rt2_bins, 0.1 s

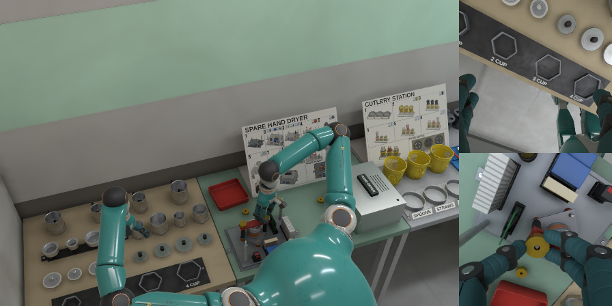R 335 -160 976, 1 0 -100, -13 99 0, 18, tips 0 -18 145, 12 17 147, -12 17 147. L 484 328 1085, 0 0 -100, 0 -100 0, 126, tips 0 75 145, 12 -74 147, -12 -74 147. Base. Camera -430 704 2346, 55 -49 -68, -67 -74 -1

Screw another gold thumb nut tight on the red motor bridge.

0 128 128 128 128 128 86 250 128 128 128 128 128 128 128 128 128 128 128 128 128 128 128 0 128 128 128 128 128 128 128 128 128 128 128 128
